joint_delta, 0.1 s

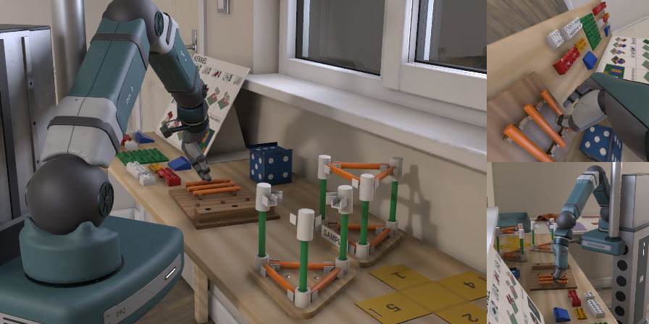R joints -101 43 80 27 -41, -60 646 791, 39 6 -92, -67 70 -24, 10, tips 15 29 124, 15 64 125, 6 43 74. Torso joints 477. Base. Camera 610 -664 1248, -38 88 -28, 92 40 0

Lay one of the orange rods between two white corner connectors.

R504508503489501494t500504500i501495500m500500501 B500500500
